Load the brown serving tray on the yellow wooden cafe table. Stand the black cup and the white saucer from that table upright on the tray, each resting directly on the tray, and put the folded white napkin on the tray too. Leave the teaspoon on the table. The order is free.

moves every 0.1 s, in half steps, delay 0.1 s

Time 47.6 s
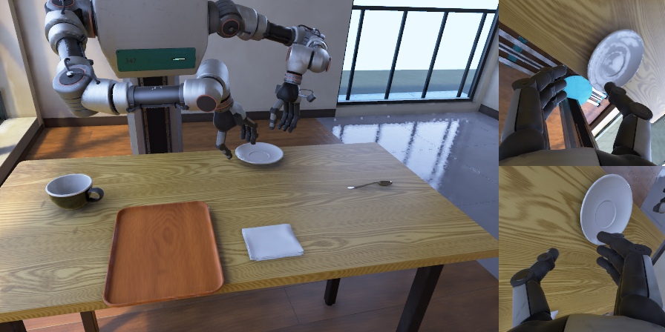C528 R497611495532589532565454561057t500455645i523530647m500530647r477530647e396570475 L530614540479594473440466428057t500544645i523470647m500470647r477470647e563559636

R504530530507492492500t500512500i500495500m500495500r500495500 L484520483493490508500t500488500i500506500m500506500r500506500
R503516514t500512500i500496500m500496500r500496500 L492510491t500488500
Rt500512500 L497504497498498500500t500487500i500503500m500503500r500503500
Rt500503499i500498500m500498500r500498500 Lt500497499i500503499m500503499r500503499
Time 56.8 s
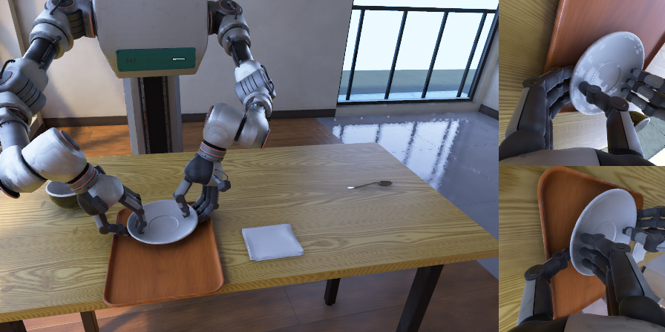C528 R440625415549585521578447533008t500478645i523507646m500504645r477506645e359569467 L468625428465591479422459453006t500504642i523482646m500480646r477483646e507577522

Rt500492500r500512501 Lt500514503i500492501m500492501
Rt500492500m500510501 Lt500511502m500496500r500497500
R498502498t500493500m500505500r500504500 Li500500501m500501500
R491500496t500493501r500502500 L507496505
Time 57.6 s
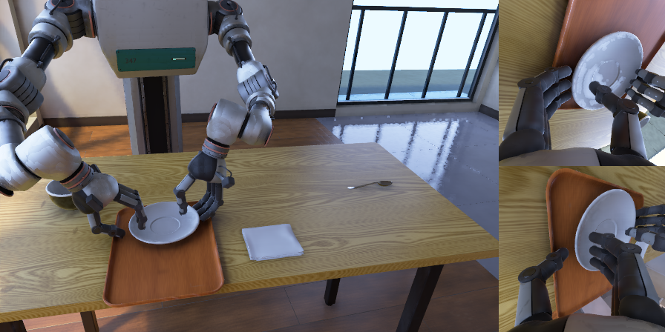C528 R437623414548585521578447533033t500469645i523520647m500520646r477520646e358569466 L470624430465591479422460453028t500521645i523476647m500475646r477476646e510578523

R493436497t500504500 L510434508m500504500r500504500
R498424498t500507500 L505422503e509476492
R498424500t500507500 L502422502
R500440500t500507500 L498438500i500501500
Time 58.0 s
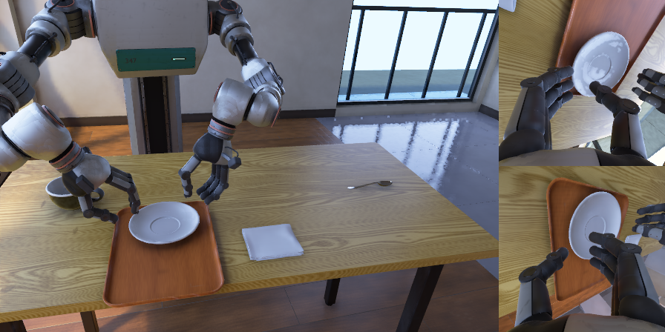C528 R436610413548585521578447533032t500470645i523520647m500520646r477520646e354563465 L473611432465591479422459452024t500521645i523479647m500480646r477479646e514574523

R502460500t500506500 L500460500
R502480500 L500480498
L500494498
hold
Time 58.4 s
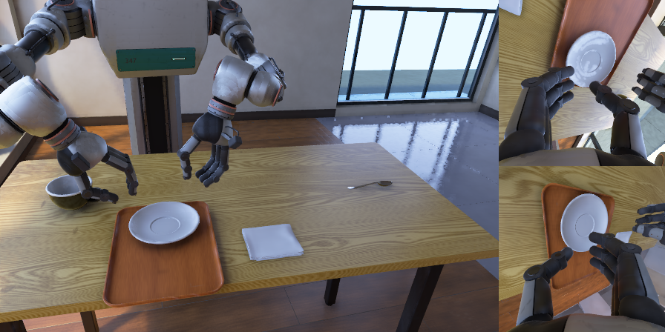C528 R436601413548585521578447533025t500477645i523520647m500520646r477520646e354559463 L473601432465591479422460452024t500521645i523480647m500480646r477480646e514570521

L500500500
B500501501
B500504508
R500500500 B502510522
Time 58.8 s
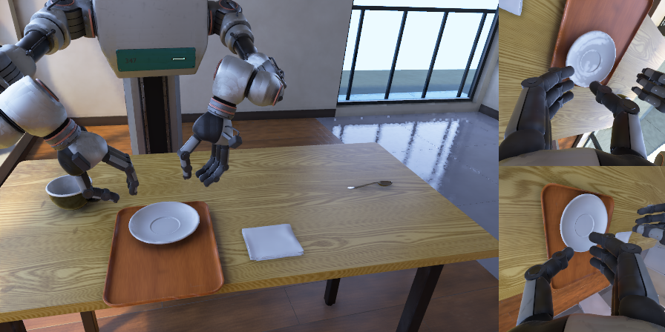C528 R436601413548585521578447534024t500478645i523520647m500520646r477520646e354559463 L473601432466592479422460452024t500521645i523480647m500480646r477480646e514570521

B504518537
B504525550
B506530560
B510532567
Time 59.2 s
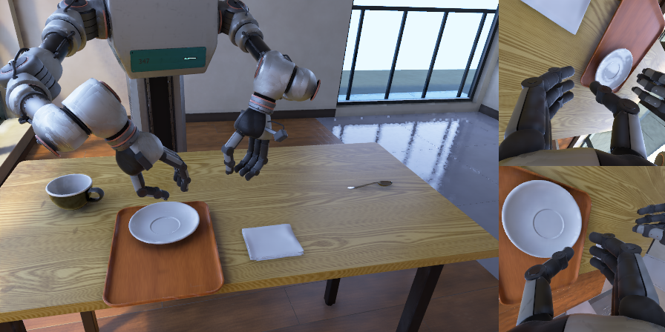C528 R467601419546585527573447543024t500478645i523520647m500520646r477520646e375559460 L502601442469592475428460443024t500521645i523480647m500480646r477480646e528570534

B511533569
B512532568
B513529563
B512524555
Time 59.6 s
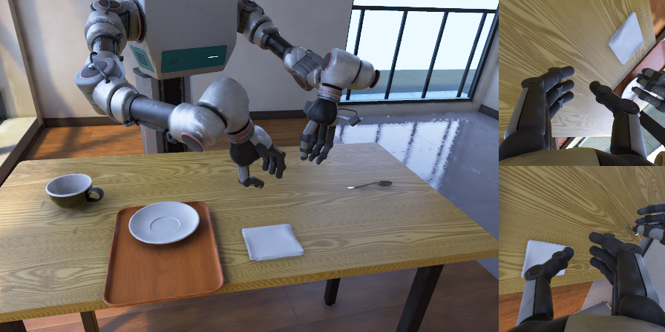C528 R518601436539585536563447557024t500478645i523520647m500520646r477520646e419559456 L547601465474591469442459429024t500521645i523480647m500480646r477480646e554570560

B511518543
B508512530
B504505514
hold
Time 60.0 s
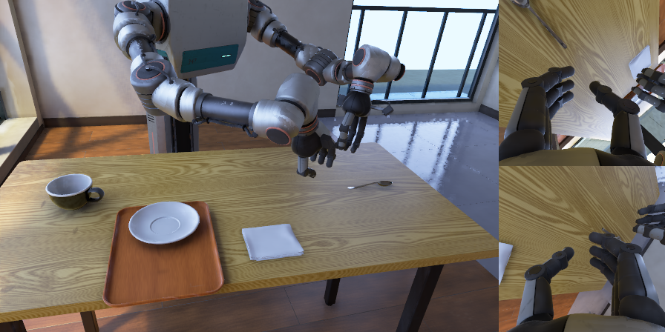C528 R546601448534585540556448565024t500478645i523520647m500520646r477520646e448559457 L571601481478591466451459423024t500521645i523480647m500480646r477480646e568570579

hold
hold
hold
hold
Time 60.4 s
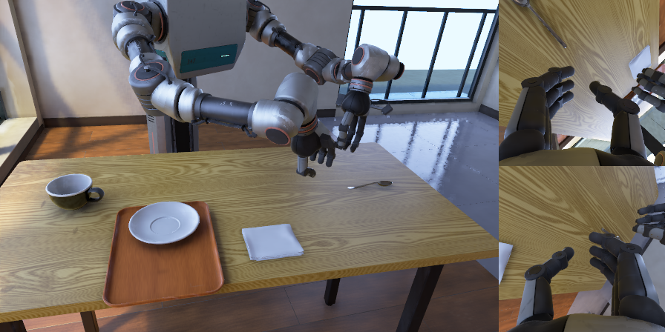C528 R544601448534585540555447564024t500478645i523520647m500520646r477520646e449559457 L569601481478591466451460423024t500521645i523480647m500480646r477480646e568570579

hold
hold
R489500486494492501500t500499500i500501500m500501500r500501500
R480502474488482503500t500494500i500507500m500507500r500507500
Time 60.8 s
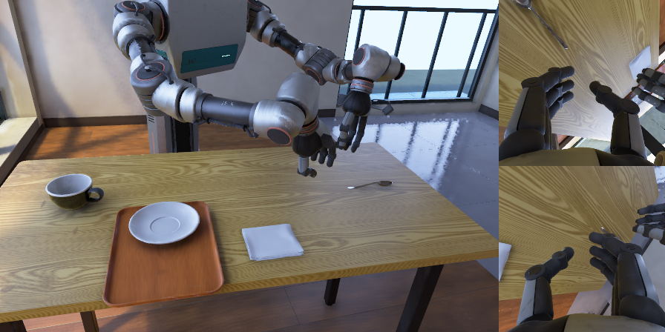C528 R544601447534585540555448565024t500478645i523520647m500520646r477520646e449559457 L570601481478591466451460423024t500521645i523480647m500480646r477480646e568570580

R474504465484476503500t500492500i500508500m500508500r500508500
R469506460483474506500
R468506456481474506500t500496500
R468506458480472504500
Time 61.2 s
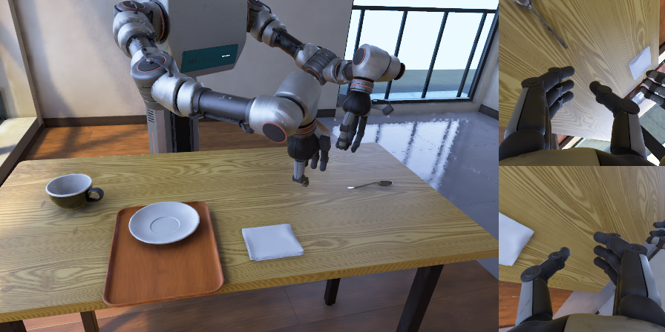C528 R538602439524591535543458580038t500472645i523527647m500527646r477527647e450555456 L570601481478591466451460423024t500521645i523480647m500480646r477480646e568570580

R469504460480472504500
R468504458481472506500
R468506456481472506500
R468506458481474506500
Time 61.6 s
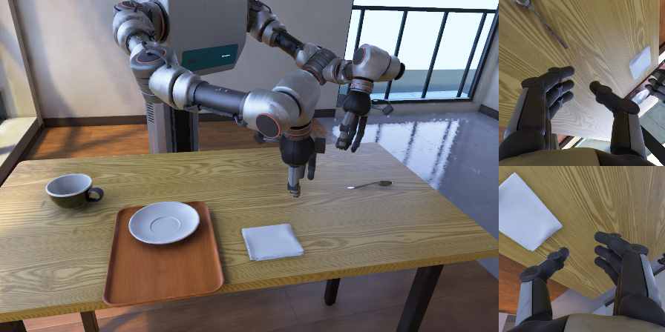C528 R531603430514596526525471592039t500471645i523528647m500528646r477528647e450551456 L570601481478591466451460423024t500521645i523480647m500480646r477480646e568570580

R469508460480474504500
R469512460480472504500
R471520461481472506500
R472526465483472506500
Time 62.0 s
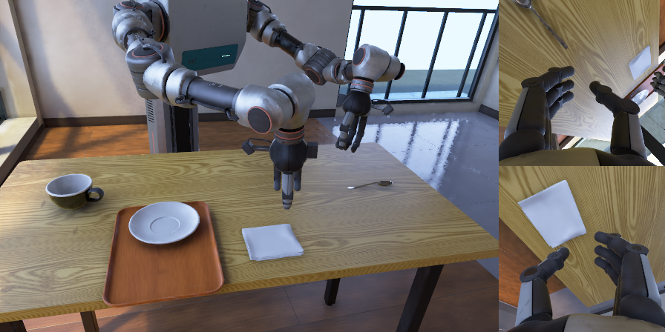C528 R524606420507599514506486599039t500471645i523528647m500528646r477528647e448548454 L570601481478591466451460423024t500521645i523480647m500480646r477480646e568570580

R475532469482472504500
R478538474480474504500
R484536481482478504500
R489530486488482503500
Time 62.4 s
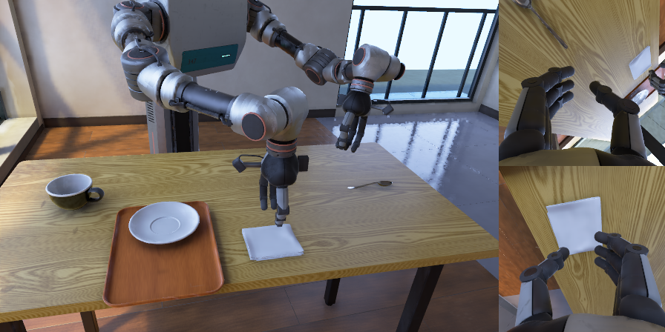C528 R518613414502600501486499599039t500471645i523528647m500528646r477528647e445550453 L570601481478591466451460423024t500521645i523480647m500480646r477480646e568570580

R494518493494490501500
hold
hold
hold
hold
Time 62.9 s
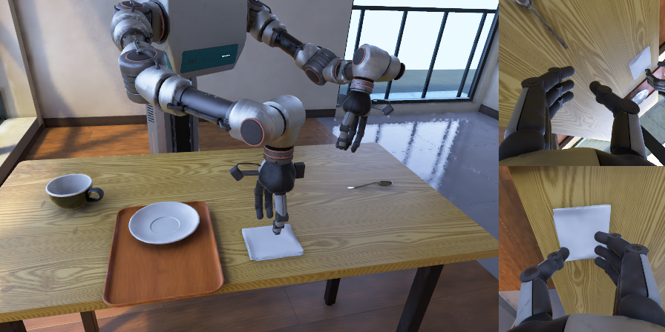C528 R517616412501600497479503598039t500471645i523528647m500528646r477528647e444551453 L570601481478591466451460423024t500521645i523480647m500480646r477480646e568570580

R497510513
R494520528
R490530539
R489538543500500500500
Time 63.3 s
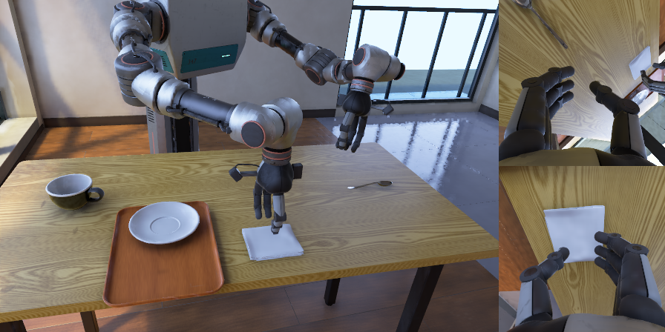C528 R516619416501600497479503598039t500471645i523528647m500528646r477528647e441552453 L570601481478591466451460423024t500521645i523480647m500480646r477480646e568570580

R492542530
R496538509
R500530502
R502518500
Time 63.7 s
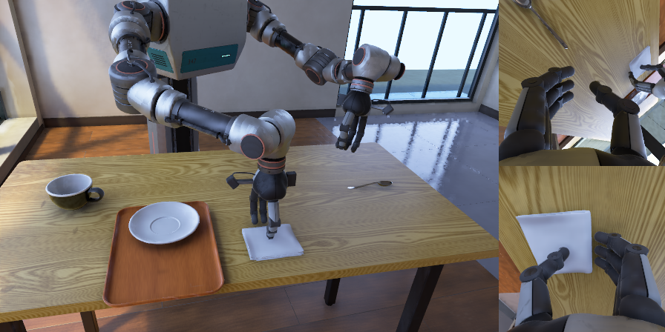C528 R515628421501600497479503598039t500471645i523528647m500528646r477528647e437557452 L570601481478591466451460423024t500521645i523480647m500480646r477480646e568570580

R500510500
hold
hold
R499508496t500503499i500498500m500498500r500498500
R501508494i500499500m500499500r500499500
